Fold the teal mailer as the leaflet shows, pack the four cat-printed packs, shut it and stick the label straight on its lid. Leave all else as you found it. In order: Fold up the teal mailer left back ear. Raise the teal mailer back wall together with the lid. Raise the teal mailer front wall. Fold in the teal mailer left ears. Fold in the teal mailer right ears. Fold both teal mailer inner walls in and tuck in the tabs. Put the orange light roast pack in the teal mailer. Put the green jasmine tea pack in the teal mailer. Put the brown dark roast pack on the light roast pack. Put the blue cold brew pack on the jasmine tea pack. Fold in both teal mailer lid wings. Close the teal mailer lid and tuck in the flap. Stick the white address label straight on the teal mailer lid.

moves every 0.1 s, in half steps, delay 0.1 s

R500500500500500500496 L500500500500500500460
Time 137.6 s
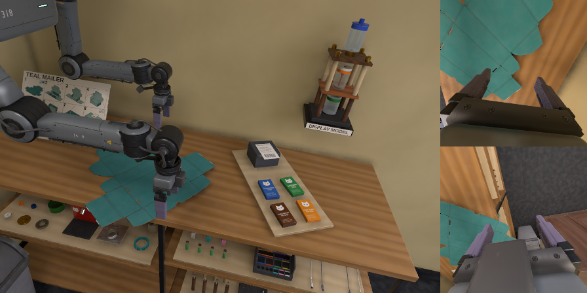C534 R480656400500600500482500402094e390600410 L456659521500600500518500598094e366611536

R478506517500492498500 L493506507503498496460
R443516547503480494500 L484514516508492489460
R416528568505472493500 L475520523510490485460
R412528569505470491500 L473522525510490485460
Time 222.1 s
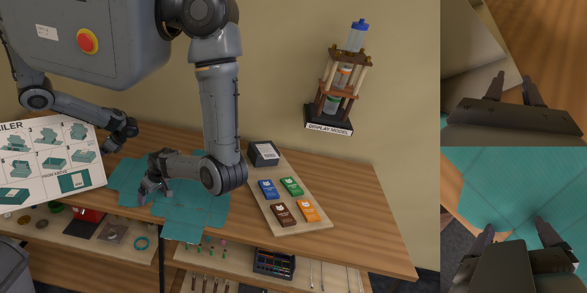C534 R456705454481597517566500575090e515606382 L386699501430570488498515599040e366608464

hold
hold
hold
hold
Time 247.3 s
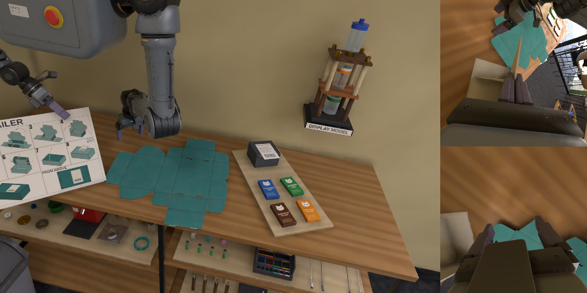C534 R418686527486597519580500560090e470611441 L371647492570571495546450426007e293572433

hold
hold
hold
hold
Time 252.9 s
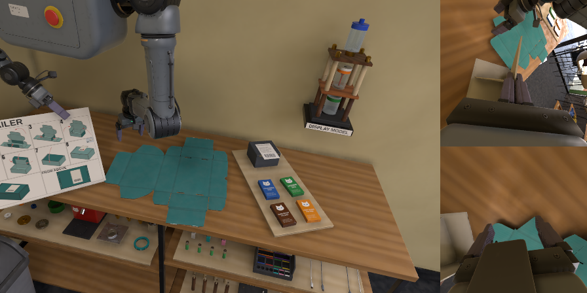C534 R418686527486597519580500560090e470611441 L371646492571571495545450426007e293572433

hold
hold
hold
hold
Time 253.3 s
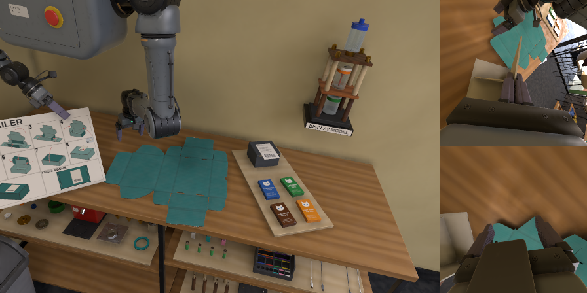C534 R418686527486597519580500560090e470611441 L371646492571571495545450426007e293572433

hold
hold
hold
hold
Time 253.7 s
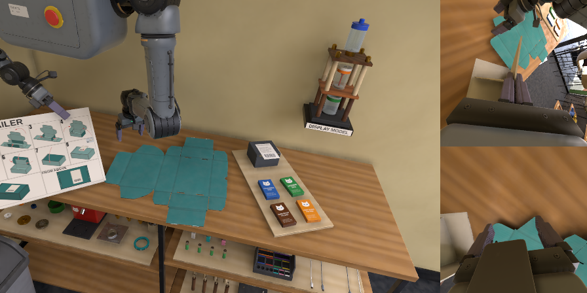C534 R418686527486597519580500560090e470611441 L371646492570571495545450426007e293572433

hold
hold
hold
hold
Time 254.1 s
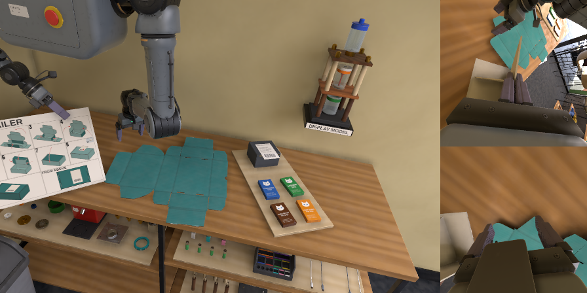C534 R418686527486597519580500560090e470611441 L371646492570571495545450426007e293572433

hold
hold
hold
hold
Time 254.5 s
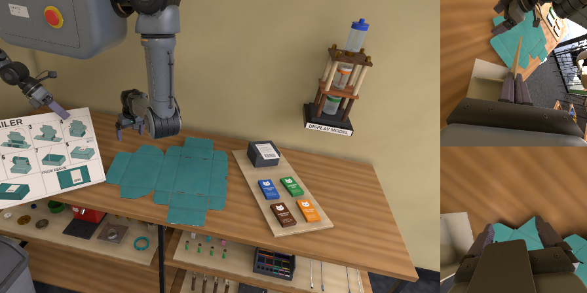C534 R418686527486597519580500560090e470611441 L371646492570571495545450426007e293572433

hold
hold
hold
hold
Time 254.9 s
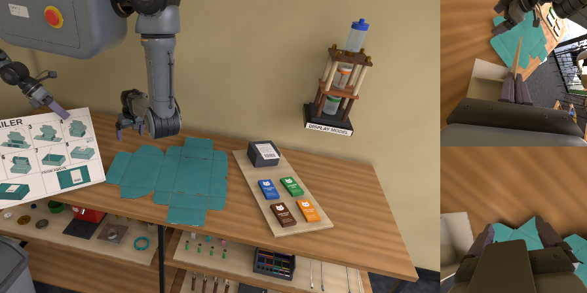C534 R418686527486597519580500560090e470611441 L371646492570571495545450426007e293572433

hold
hold
hold
hold
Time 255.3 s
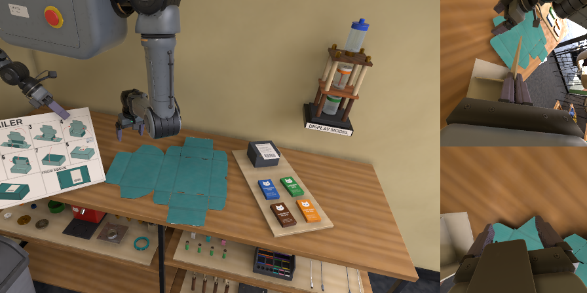C534 R418686527486597519580500560090e470611441 L371646492570571495545450426007e293572433

R526504495500504500500 L497500520500502500500
R553506491500508500500 L496500542500506500500
R565508491502510500500 L497502558500510500500
R560508493502510500500 L495502566502510500500
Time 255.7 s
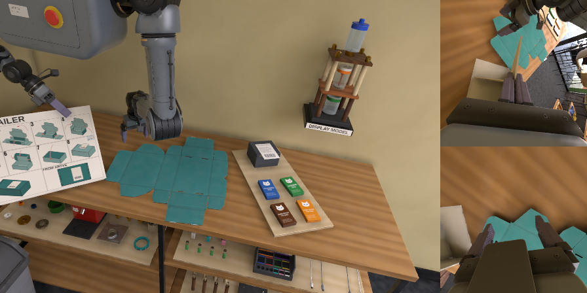C534 R425687526486597520582500557090e471610438 L371646497571570493543449425007e291575438

R561508489500512500500 L494502576502512502500e471528601
R561508489502512500500 L494502580500514500500e456510624
R558508493502510500500 L493502588502514500500e461502630
R561508491500510502500 L493502592502514500500e475500627
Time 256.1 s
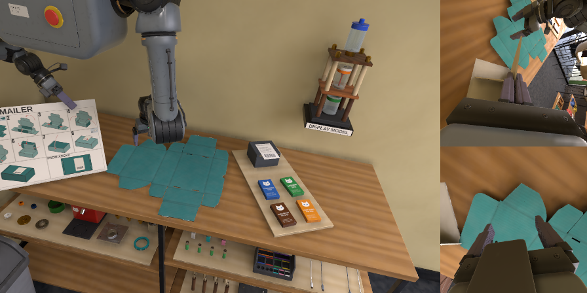C534 R439689524488597522587499550090e474609432 L369646514569571486536449422007e284580460

R561508489500510502500 L495502594502514502500e487498628
R559508491502510500500 L497502594502516502500e493486628
R561508491502510500500 L495502592502516500500e498476624
R561508491500510500500 L495502592502514500500e506474614
